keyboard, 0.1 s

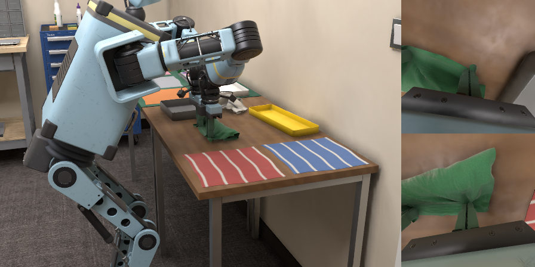R 27 583 1630, -2 100 2, 38 2 -93, 2. L -10 585 1759, 1 100 -2, -38 3 92, 2. Base. Camera 1381, 0 34 94, 100 1 0

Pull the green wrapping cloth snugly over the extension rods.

R> x1
